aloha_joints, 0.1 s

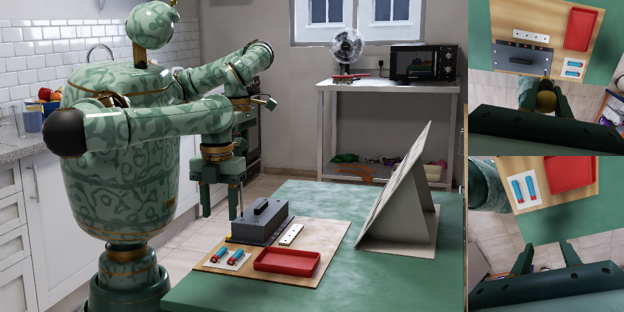R joints 117 73 -104 121 -119 109 -71, 417 -338 177, 0 1 -100, 99 -11 0, 50. L joints 123 0 -96 96 -100 97 53, 394 -80 235, 4 -3 -100, -18 -98 2, 29. Torso joints 277. Base. Camera 768 -1375 568, -28 93 -24, 96 28 -3
[2.138, 0.003, -1.682, 1.670, -1.741, 1.686, 0.931, 0.26, 2.040, 1.269, -1.807, 2.103, -2.079, 1.895, -1.247, 0.46, 0.277, 0.000, 0.000, 0.000]

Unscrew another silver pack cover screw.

[2.145, 0.015, -1.689, 1.679, -1.712, 1.648, 0.430, 0.17, 2.040, 1.269, -1.807, 2.103, -2.079, 1.894, -1.247, 0.46, 0.277, 0.000, 0.000, 0.000]
